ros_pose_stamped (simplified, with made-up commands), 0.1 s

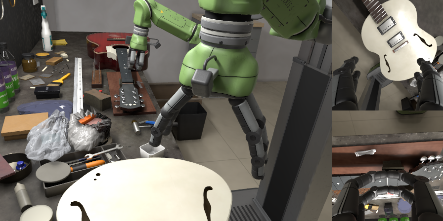R 543 -330 113, 18 1 -98, 2 100 1, 0, tips 18 -7 131, 18 6 131, -18 7 130, -18 -7 130. L 537 484 267, 0 0 -100, 79 -61 0, 126, tips 18 74 147, 18 -74 147, -18 -74 147, -18 74 147. Camera 684 794 486, -23 -87 -44, -97 22 6
right_pose: {position: {x: 0.5429, y: -0.3302, z: 0.1130}, orientation: {x: 0.008, y: 0.996, z: 0.006, w: 0.091}}
right_gripper: {position: 0.0000}
right_thumb: {thumb_x: 0.0184, thumb_y: -0.0074, thumb_z: 0.1306}
right_index: {index_x: 0.0184, index_y: 0.0056, index_z: 0.1308}
right_middle: {middle_x: -0.0184, middle_y: 0.0069, middle_z: 0.1303}
right_ring: {ring_x: -0.0184, ring_y: -0.0065, ring_z: 0.1302}
left_pose: {position: {x: 0.5372, y: 0.4844, z: 0.2672}, orientation: {x: -0.897, y: -0.441, z: 0.000, w: 0.000}}
left_gripper: {position: 0.1261}
left_thumb: {thumb_x: 0.0184, thumb_y: 0.0740, thumb_z: 0.1466}
left_index: {index_x: 0.0184, index_y: -0.0741, index_z: 0.1465}
left_middle: {middle_x: -0.0184, middle_y: -0.0741, middle_z: 0.1465}
left_ring: {ring_x: -0.0184, ring_y: 0.0741, ring_z: 0.1465}

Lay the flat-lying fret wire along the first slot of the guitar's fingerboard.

right_pose: {position: {x: 0.5540, y: -0.3046, z: 0.1004}, orientation: {x: -0.035, y: 0.993, z: 0.006, w: 0.111}}
right_gripper: {position: 0.0005}
right_thumb: {thumb_x: 0.0184, thumb_y: -0.0067, thumb_z: 0.1303}
right_index: {index_x: 0.0184, index_y: 0.0035, index_z: 0.1299}
right_middle: {middle_x: -0.0184, middle_y: 0.0052, middle_z: 0.1298}
right_ring: {ring_x: -0.0184, ring_y: -0.0049, ring_z: 0.1296}
left_pose: {position: {x: 0.5368, y: 0.4846, z: 0.2672}, orientation: {x: -0.897, y: -0.441, z: 0.000, w: 0.000}}
